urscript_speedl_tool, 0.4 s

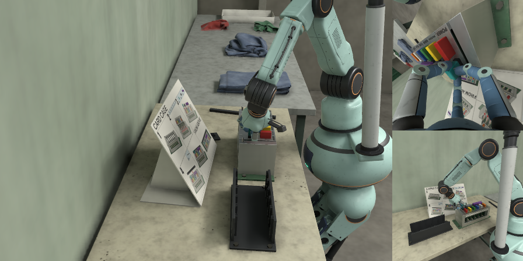R 197 657 1399, 3 78 62, -88 32 -36, 15, tips 0 -21 146, 3 1 138, -20 11 146. Base. Camera 1668, 0 42 91, 100 -1 0

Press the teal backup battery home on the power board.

speedl(in_tool([-0.005, -0.004, -0.008, 0.01, 0.01, 0.00]), a=5)
rq_move(254)
set_thumb([0.000, 0.000, 0.000])
set_index([0.000, 0.000, 0.000])
set_middle([0.000, 0.000, 0.000])
set_base([0.000, 0.000, 0.000])
